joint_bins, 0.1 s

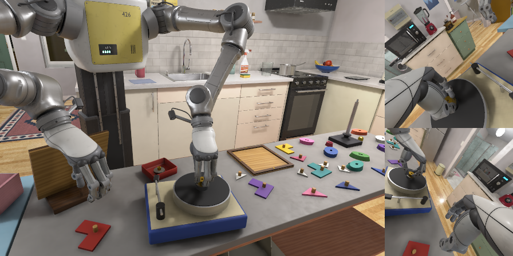R joints 42 73 -57 107 -123 44 -149, 581 -302 183, 0 0 -100, 94 34 0, 49, tips 13 18 134, 25 83 135, 7 83 135, -11 84 131. L joints 87 29 -125 95 18 -33 111, 645 -24 122, -1 0 -100, -87 50 1, 16, tips 16 -34 134, 25 -60 133, 5 -73 137, -11 -61 131. Torso joints 845. Camera 1049 -419 504, -69 62 -37, 66 75 3

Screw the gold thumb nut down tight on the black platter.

128 128 128 128 128 128 128 121 128 128 128 128 128 128 128 128 128 128 128 128 129 129 129 130 128 126 129 51 128 131 128 128 124 128 128 126 128 128 125 128 128
